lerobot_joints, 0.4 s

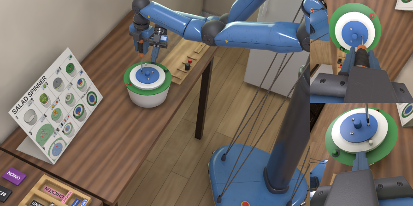R joints 27 20 68 55 -96 -97, 559 -257 132, 27 78 -57, 95 -32 1, 0. L joints -36 62 34 0 -96 93, 616 -170 279, 1 -1 -100, 84 -55 1, 30. Torso joints 832. Base. Camera 651 1219 1458, -5 -67 -74, -100 6 0
{"right_j1.pos": 27.1, "right_j2.pos": 19.6, "right_j3.pos": 68.5, "right_j4.pos": 54.9, "right_j5.pos": -95.7, "right_j6.pos": -96.8, "right_grip.pos": 0, "left_j1.pos": -35.7, "left_j2.pos": 62.5, "left_j3.pos": 34.4, "left_j4.pos": -0.1, "left_j5.pos": -96.2, "left_j6.pos": 92.5, "left_grip.pos": 32, "t1.pos": 831.8, "forward.pos": 0.0, "left.pos": 0.0, "turn_left.pos": 0.0}

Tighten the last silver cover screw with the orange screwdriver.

{"right_j1.pos": 26.9, "right_j2.pos": 19.7, "right_j3.pos": 67.7, "right_j4.pos": 54.4, "right_j5.pos": -95.3, "right_j6.pos": -97.0, "right_grip.pos": 0, "left_j1.pos": -35.8, "left_j2.pos": 63.2, "left_j3.pos": 31.8, "left_j4.pos": 0.1, "left_j5.pos": -94.5, "left_j6.pos": 127.2, "left_grip.pos": 0, "t1.pos": 831.4, "forward.pos": -0.1, "left.pos": 0.1, "turn_left.pos": 0.0}
